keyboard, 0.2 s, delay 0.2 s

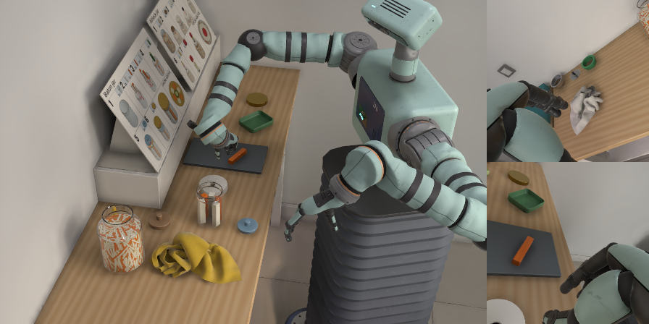R -40 1225 1613, -17 97 19, 76 0 65, 13, tips 13 21 105, 13 58 105, 5 36 62. L 157 950 990, 0 100 0, 98 0 19, 81, tips 13 10 103, 18 -89 104, 3 -90 105. Base. Camera 1383, 1 61 79, 100 -2 0

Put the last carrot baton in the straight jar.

R> d11 f9 w32 k2 e13 l1 x1
